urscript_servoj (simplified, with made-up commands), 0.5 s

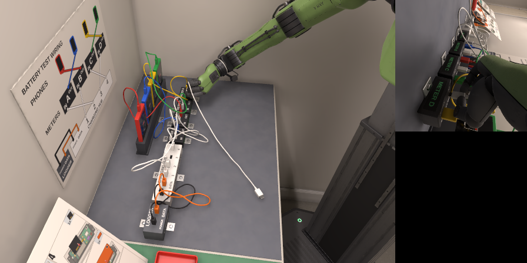R joints -20 45 36 59 -25, 289 -602 52, 73 -52 -44, 61 78 9, 2, tips 17 34 106, 18 57 108, 6 46 63, -10 43 56. Torso joints 867. Base. Camera 704 236 824, -33 -60 -73, -87 49 0
servoj([-0.3556, 0.7919, 0.6241, 1.0234, -0.4411])
rq_move(250)
set_thumb([0.017, 0.034, 0.106])
set_index([0.018, 0.057, 0.108])
set_middle([0.006, 0.046, 0.063])
set_ring([-0.010, 0.043, 0.056])
set_torso([0.867])
set_base([0.000, 0.000, 0.0000])

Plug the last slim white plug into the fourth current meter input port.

servoj([-0.3492, 0.7878, 0.6215, 1.0101, -0.4489])
rq_move(255)
set_thumb([0.019, 0.050, 0.098])
set_index([0.022, 0.042, 0.098])
set_middle([0.006, 0.046, 0.062])
set_base([0.000, 0.000, 0.0006])
